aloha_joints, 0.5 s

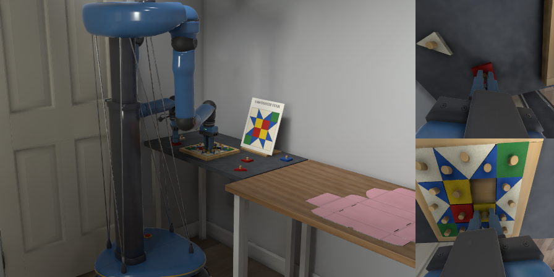R joints -30 -5 103 0 -97 22, 362 -54 36, 0 0 -100, 13 -99 0, 21. L joints 1 -15 110 0 -94 -31, 341 218 25, 0 0 -100, -50 -87 0, 11. Torso joints 696. Base. Camera -1365 -2098 810, 62 74 -26, 77 -64 0
[0.011, -0.264, 1.914, 0.003, -1.648, -0.535, 0.12, -0.519, -0.090, 1.790, 0.001, -1.697, 0.384, 0.22, 0.696, 0.000, 0.000, 0.000]

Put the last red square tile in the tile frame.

[-0.037, -0.253, 2.000, 0.002, -1.745, -0.488, 0.00, -0.491, -0.104, 1.881, 0.002, -1.774, 0.347, 0.65, 0.696, 0.000, 0.000, 0.000]
